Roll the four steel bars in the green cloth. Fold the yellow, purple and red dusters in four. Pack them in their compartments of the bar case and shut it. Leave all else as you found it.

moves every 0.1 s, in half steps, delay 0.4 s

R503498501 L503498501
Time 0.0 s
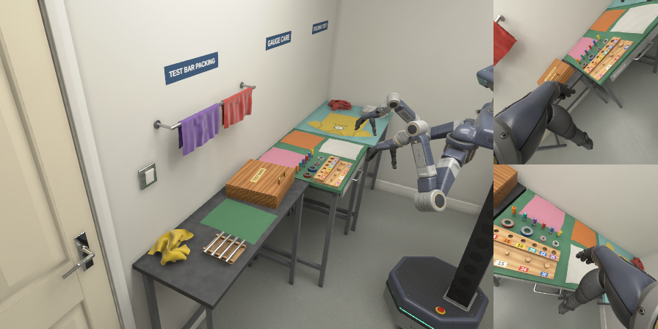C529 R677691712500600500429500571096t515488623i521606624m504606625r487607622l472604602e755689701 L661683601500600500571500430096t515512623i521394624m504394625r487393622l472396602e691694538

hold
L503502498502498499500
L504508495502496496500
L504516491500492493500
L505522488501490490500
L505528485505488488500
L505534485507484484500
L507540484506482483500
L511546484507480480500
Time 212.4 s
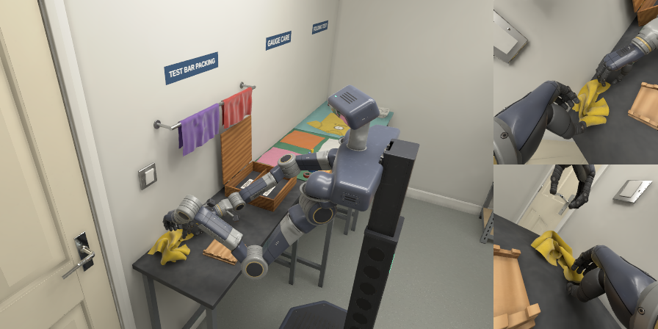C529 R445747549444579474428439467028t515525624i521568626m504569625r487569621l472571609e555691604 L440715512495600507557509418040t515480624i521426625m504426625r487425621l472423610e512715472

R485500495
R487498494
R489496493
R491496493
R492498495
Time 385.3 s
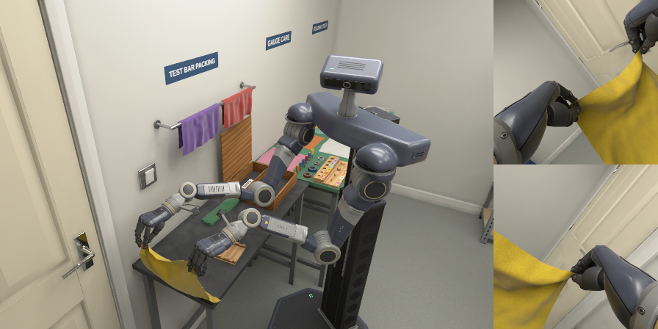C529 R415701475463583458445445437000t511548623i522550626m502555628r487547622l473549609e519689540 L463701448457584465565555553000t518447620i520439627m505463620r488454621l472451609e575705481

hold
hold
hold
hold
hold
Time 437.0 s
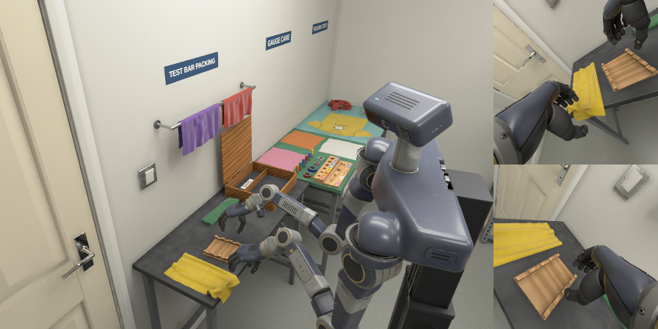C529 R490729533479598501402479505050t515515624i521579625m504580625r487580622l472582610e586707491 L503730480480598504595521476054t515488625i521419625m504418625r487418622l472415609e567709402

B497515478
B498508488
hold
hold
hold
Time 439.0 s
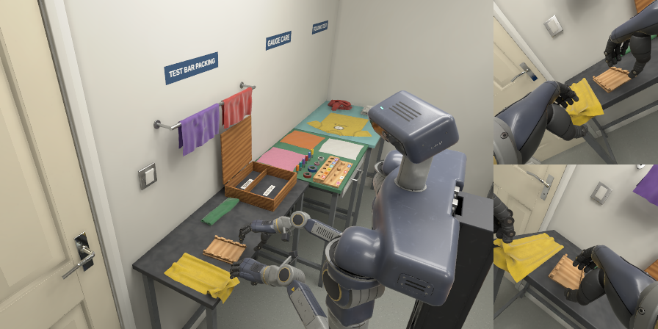C529 R507733511451587498416454527050t515515624i521579625m504580625r487580622l472582610e622710466 L503733471471588538578544456053t515487625i521419626m504419625r487419622l472417609e567708365

R502506468497500511500 L493504488512506505500t500502500
R502504476497500511500 L497508490506504503500
R503506477498500508500 L503514489503506501500e538496517
R506508475497500506500e510498497 L503510489505506501500e550494531
R505504474498500508500e502500471 L494496490510502506500t500499500m500501500e547496537
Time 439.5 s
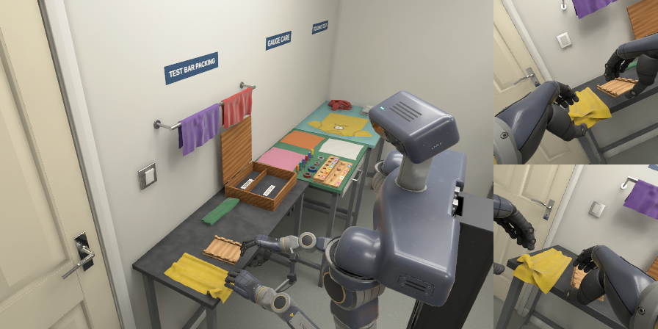C529 R508735496437577495426441531050t515515624i521579625m504580625r487580622l472582610e633708467 L499735465469577555570558459051t515486624i521421625m504420625r487419622l473418610e573706358

R503502473497502511500 L488494488514502508500
R501502469498502513500 L486500485513504506500
R500504468498500513500 L491506484512506505500
R501504469498500513500 L494506485512506505500
R502504471497500511500 L494504485510504506500
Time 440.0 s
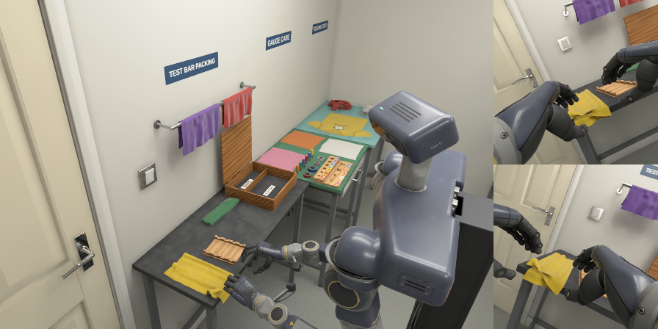C529 R508737489431572493430436533050t515515624i521579625m504580625r487580622l472582610e636707467 L499737463469573561567562460051t515486624i521420625m504420625r487419622l473418610e583705364

R503502482 L497502490
R503500494499500503500
hold
hold
hold
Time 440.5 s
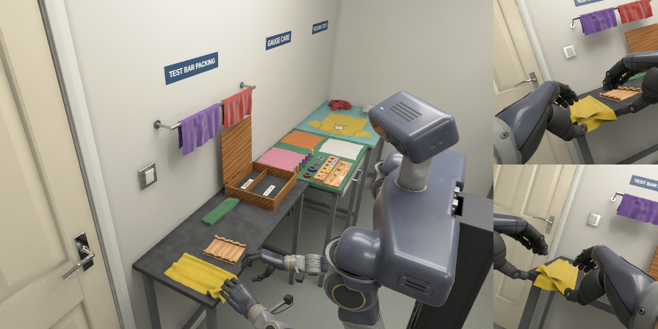C529 R508738481423564492438430535050t515515624i521579625m504580625r487580622l472582610e635706456 L496738459468563571561570464050t515486624i521420625m504421625r487419622l473418610e585705368

hold
L503498501
R501498502
L503498501
hold
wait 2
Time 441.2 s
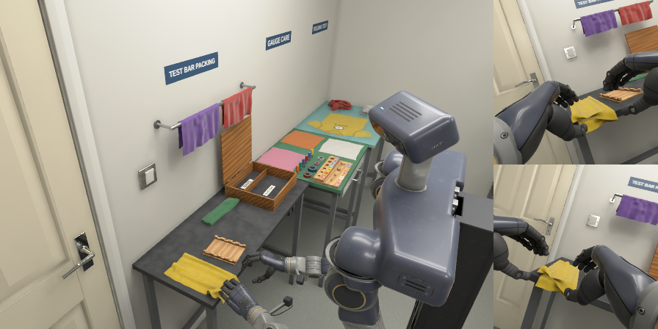C529 R508738480423563492439429535050t515515624i521579625m504580625r487580622l472582610e635706455 L496738459468563571561571465050t515486624i521420625m504421625r487419622l473418610e585705368

R493496504499500498500 L492496507499500498500r500501500l500501500
R481492511498500497500t500501500 L483492515498500497500
R469490518499500494500t500500501m500499500 L471490522496500493500i500501500m500501500
R464490521498500492500t500501500m500501500r500499500l500499500 L466488525495500491500i500500501m499500500r500501500l500501500
R466490518496500493500i500499500m500499500 L468490524496500493500t500494500i500503500m500501500
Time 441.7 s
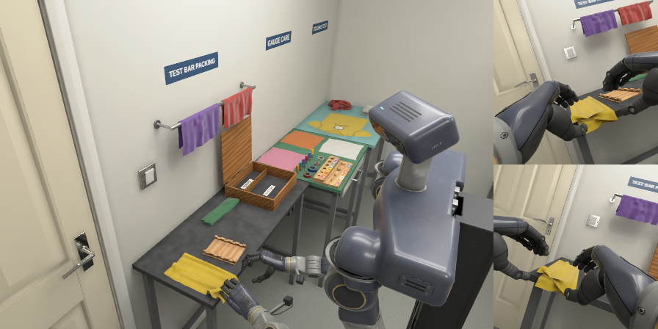C529 R508738481423563492439430536050t515515624i521579625m504580625r487580622l472582610e635706455 L496738459468563571561570465050t515486624i521420625m504421625r487420622l473418610e585705368

R472492516496500493500 L474492520497500495500t500499500i500501500m500500501
R477494516497500495500 L478494518497500495500m500501500
R476494514497500495500m500501500 L477494516497500495500r500501500
R474494515497502495500m500499500 L475496517497500495500
R471494514496502493500 L475496517497500495500
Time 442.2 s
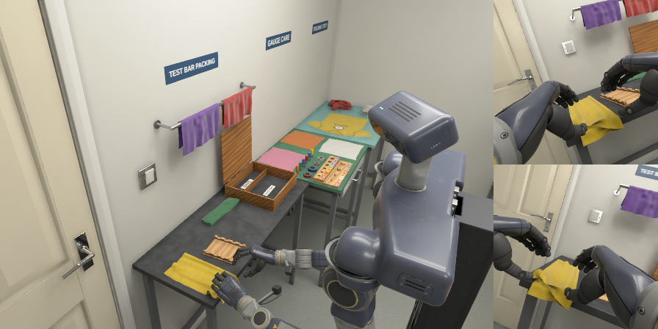C529 R499736486427567490434434537048t515516624i521579625m504579625r487579622l472581610e629709464 L487736465473567569565565462046t515483624i521422625m504421625r487421622l473419609e575708368

R474498515496500493500 L475496517497500495500
R470498520496500493500t500502500i500499500m500500501r500499500l500499500 L470496520496500493500t500499500i500501500m500501500l500501500
R461498525495500491500t500507499i500497500m500499500 L461498525495498491500
R452500528493500488500t500502500i500499500 L452500528494498490500t500497500r500501500
R448504530493500488500t500498501m500499500 L448502530493500488500t500499500
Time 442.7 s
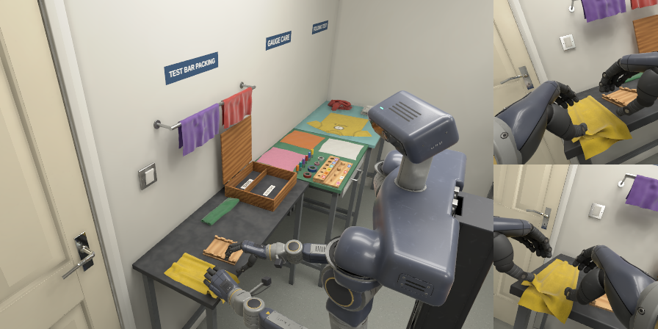C529 R491735490430571488431439539047t515516624i521578625m504578625r487579622l472581610e621710468 L480735470476570567568561460047t515485624i521422625m504422625r487422622l473419609e568710373

R448508533493502488500t500497500r500499500 L447508531493500488500t500498500i500502500m500501500l500501500
R449512532493502488500t500498500 L446514530493500488500t500501500i500501500
R452516528493500488500t500500499i500499501m500499500l501499500e428482512 L450518529493500488500t500500501
R456522528493500488500t500500501 L457522525493500488500
R465528519495500491500t500500501i500499500 L466526520495500491500
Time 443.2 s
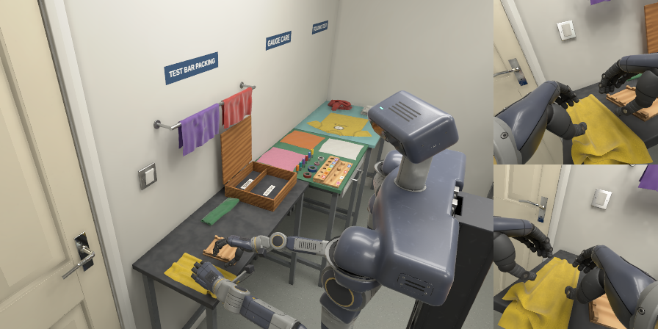C529 R479736497437576484426448542045t515517624i521577625m504577625r487578622l472580609e607710471 L468735478483576563574552457045t515483624i521423625m504423625r487422622l473420609e557710384

R479532515499500494500 L475530512495498496500
R489532509 L486532508t500500499
R494528506t500500499 L494528506500500500500
R497520502500502500500 L498520501
R501508502 L499508498
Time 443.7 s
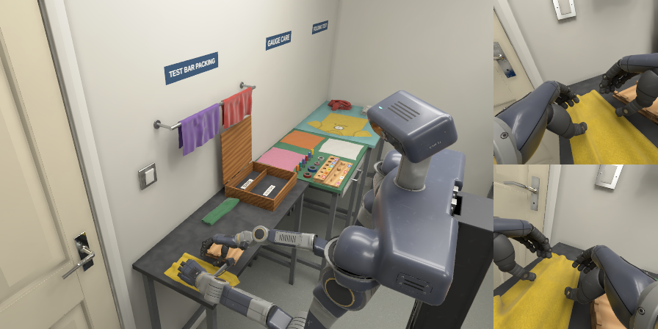C529 R467742504445581479421459546044t515517625i521576625m504576625r487577622l473579609e589705475 L456742485491581558579541454044t515483625i521424625m504424625r487422622l473421609e544706396

hold
hold
hold
Rt499499501 Lt499501501
R502500496 L504500500
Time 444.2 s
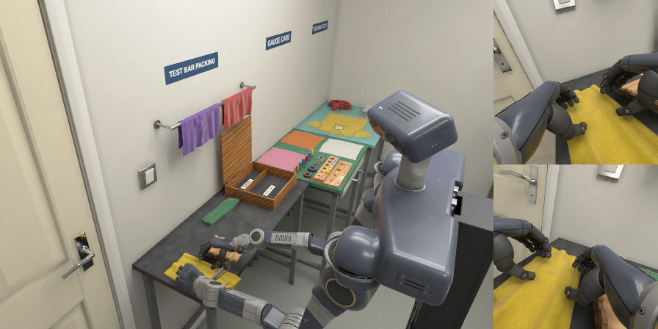C529 R466748505446582479421459546043t515518624i521576625m504576625r487577622l473579609e586704478 L454748486492581558579541454043t516482624i521424625m504424625r487422622l473421609e540705398

R504502495498498501500 L508500498498500501500
R508502493 L511502496
R511502491 L513502495
R516502488t499497500 L517502493t498504500
R518502487t499496500 L518500492
R518502487t499495500 L518500492t498505500
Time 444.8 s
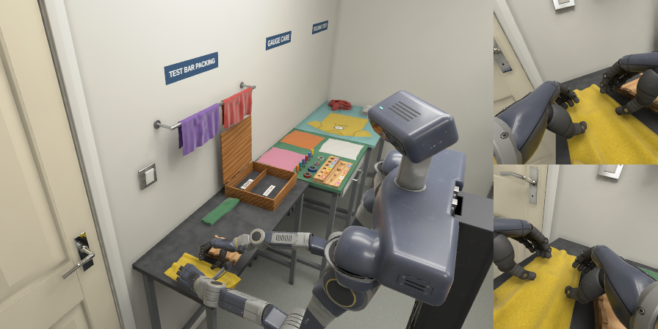C529 R466748505446581478421459546042t515519625i521576625m504576625r487577622l473579609e586704478 L455748485491582557579541454042t516481625i521424625m504424625r487422622l473421609e540705398

R517502490 L518502492t498505500
R514502492t499494500 L517502493t498505500
R512502493 L512502493
R508502493t499494500 L509502495t498506500
R504502495
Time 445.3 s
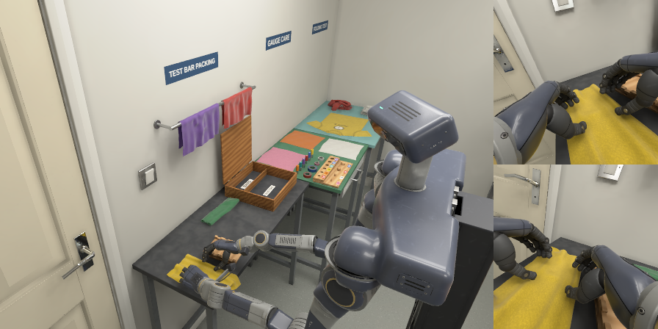C529 R470748503446581478421459546041t515520624i521576625m504576625r487577622l473579609e590705476 L459748483491581557579541454042t515481624i521424625m504424625r487422622l473421609e544707395

hold
R503502498
Rt498494501 Lt499506500
hold
hold
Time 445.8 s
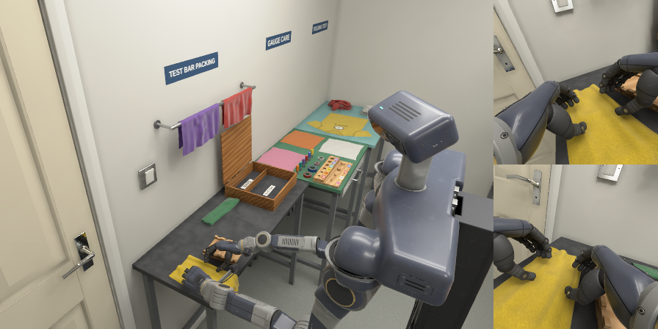C529 R471748502446581478421459546043t516518624i521576625m504576625r487577622l473579609e592706475 L460748482491582557579541454043t515482624i521424625m504424625r487422622l473421609e546707394

hold
Lt498506501
hold
R504496495503500501500t497493500i500501500m500501500 L503496498m500499500
R506484494504500502500 L504486495501500502500
R509472495504500507500t498493499i500502500r500501500l500501500 L506472494503500505500t498506500i500498500r500499500l500499500
R512462493505500509500t501500500i500501500m500501500 L511462491507500508500t500501500m500499500
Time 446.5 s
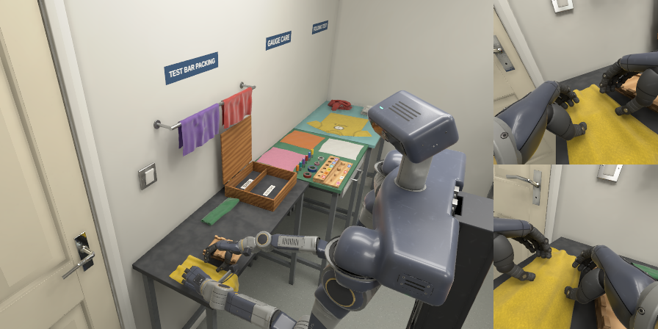C529 R471748502446581478421459546043t516518625i521576625m504576625r487577622l473579609e592706475 L460748482491581557579541454044t515483624i521424625m504424625r487422622l473421609e546707394

R524460486506500510500t502503500i500502500m500502500r500502500l500502500 L524460486507500512500t501498500i500498500m500498500r500498500l500498500
R538460478508500514500 L537460480508500514500
R549466469509500516500t501501500i500502500m500502500r500502500l500502500 L549464473509500516500i500498500m500498500r500498500l500498500
R556472465509500516500 L557472467509500516500
R552482470508500514500t500499500i500502500m500502500r500502500l500502500 L552482470510500513500t501501499i500498500m500498500r500498500l500498500
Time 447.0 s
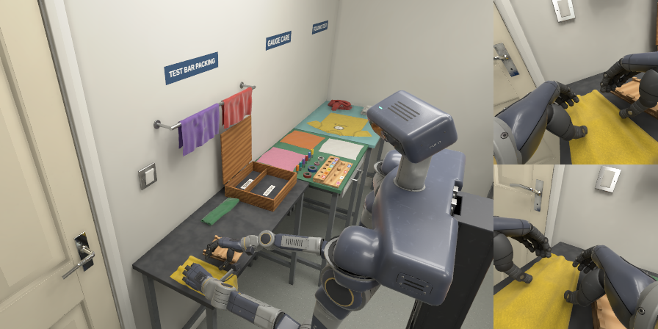C529 R473742501442579481423454544051t514511624i521578625m504578625r487578622l473580610e595707473 L462742481488579560577545455051t514489625i521422625m504422625r487422622l473420609e549708392

R540492477506500510500 L541492478508500509500
R528498481503500510500 L530498484505500509500
R527500482503498510500t500499500i500501500r500501500l500501500 L529500486505500509500t500501500i500499500m500499500r500499500
R526502485505498509500 L526502485505502509500
R524502486504500507500 L524502486504502507500
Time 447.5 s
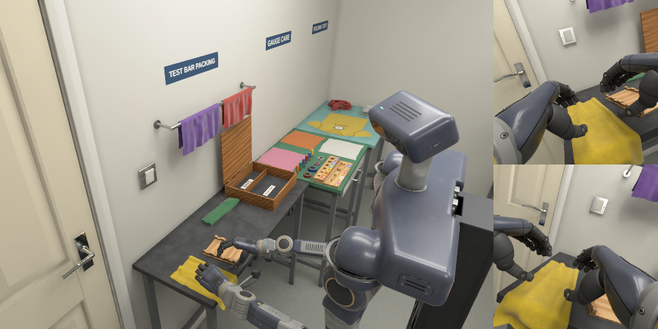C529 R486734493432572488430441540052t515513625i521580625m504581625r487581622l473583610e612710470 L474734474477572565570558460052t515487624i521420625m504420625r487419622l473417609e561710380

R524502486504500507500 L524502486504500507500
R522504487504500507500 L522504487504500507500
R523506489504500507500i500501500m500501500r500501500 L521504485504500507500i500499500l500499500
R531508482505500509500 L531508482505500509500
R540514477507500512500t500499500l500501500 L540512477507500512500t500501500m500499500r500499500
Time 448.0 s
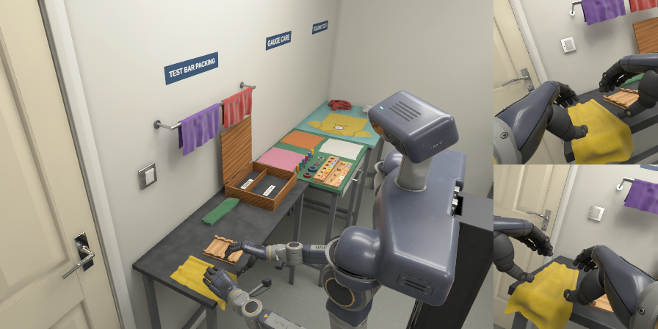C529 R493735489427567490435434537054t515512625i521581625m504581625r487582622l473584610e623710467 L482735470472567569565565462054t515488624i521419625m504419625r487418622l473416609e569709372

R539514479507500512500 L538514478507500512500
R530512484505500509500e516494472 L529512483505500509500
R516508491503500505500 L516508491503500505500
L505504497
L500502500500500500500
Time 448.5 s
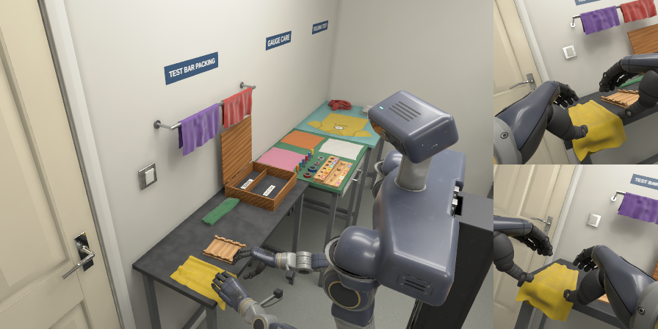C529 R501737485422562493440428534055t515512625i521582625m504582625r487582622l472585610e628709463 L489737465467562571560572465055t515488624i521418625m504418625r487418622l473415609e575708369

hold
Rl500499500 Lt500499500
R492496502498500497500 L493494504498500497500
R480492509496500493500t500501500i500499500r500499500 L482492513497500495500r500501500l500501500
R466490518495500491500m500499500 L468490521495500491500i500501500m500501500
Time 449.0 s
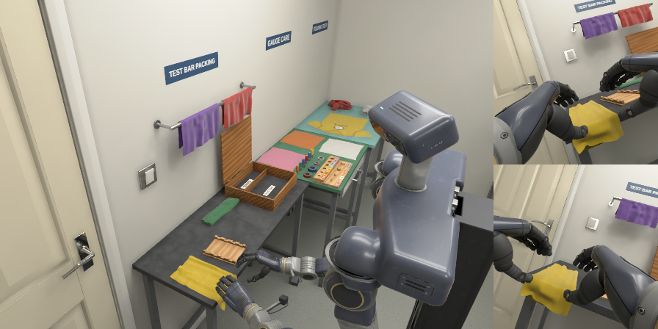C529 R503739483420559494442425533055t515511625i521582625m504582625r487582622l472585610e631708460 L492739464465560572558574467056t515489624i521418625m504418625r487417622l473415609e579707369

R460490523494500490500t500502500i500498500m500498500r500498500l500499500 L461490525493500488500t500498500i500502500m500502500r500502500l500502500
R462492522494500490500t500505500i500498500r500499500 L463490524494500490500t500495500i500503500m500501500
R469494518495500491500t500501500i500499500 L469494518495500491500t500499500i500501500m500501500
R474494515495500491500 L474494515496500493500
R474494515495500491500t500501500r500499500l500499500 L476494514496500493500t500501500r500501500
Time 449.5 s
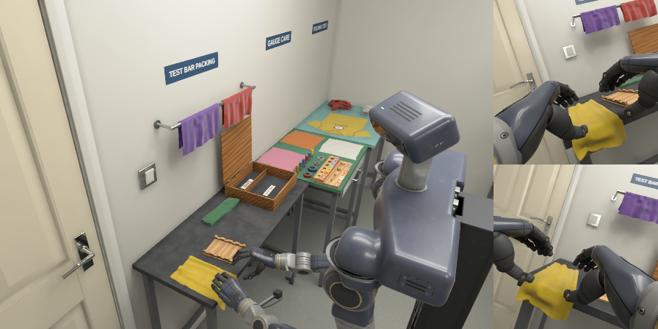C529 R498738486423563492439429535054t515512625i521581625m504582625r487582622l472584610e627709463 L487737467469563571562570464055t515488624i521418625m504418625r487418622l473416609e575708370

R474494515496500493500t501500500i500499500m500499500 L474496515495500491500i500501500m500502500
R474496515496500493500t500501500 L472498516495500491500
R474498515495500491500 L472498516496500493500m500501500
R472498516495502491500r500499500l500499500 L472498516496500493500r500501500l500501500
R460500523495502491500i500499500m500499500 L462500522495500491500t500495500i500502500m500501500
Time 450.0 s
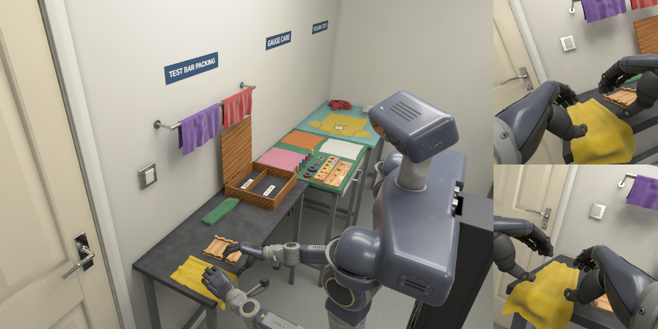C529 R489736491429569489433437538051t515514625i521580625m504580625r487581622l472582610e619710469 L478736472474569568567563461051t515486624i521420625m504419625r487420622l473418609e566710375

R448504530494500490500t500501500i500498500m500498500r500498500l500498500 L449504528494498490500t500498500m500502500r500502500
R441508534493500488500t500505500i500498500 L441508534493500488500t500494500i500503500l499502500
R441514537493500488500t500502500i500498500m500498500r500498500 L440514535493500488500t500499500i500501500r500502500l499501500
R445518532494500490500t500505499i500497500m500498500l500499500 L445516532492500491500t500496500i500502500m500501500l500502500
R453520530494500490500t500500499i500500501m500499500 L452520528492500491500t500501500i499500500
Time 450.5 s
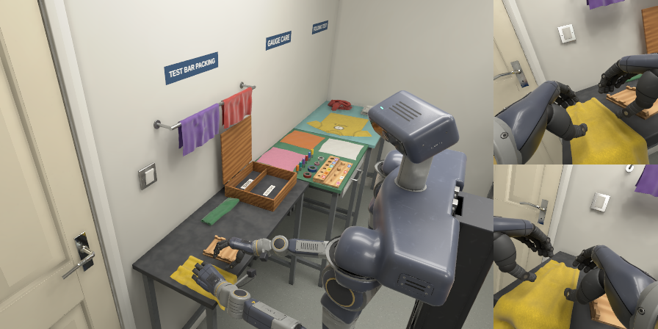C529 R480736496434574486428444541049t515515625i521579625m504579625r487579622l472581610e609710473 L469736478480574565572556458047t515484624i521422625m504421625r487421622l473418609e558710383

R464522521495500491500t500499500i500500501 L464524521495500491500i499500500
R474526515i500501500 L473526513497498495500i500499500
R484528509501502497500i500499499 L484528509
R491526508 L490526506
R493516504 L492516502
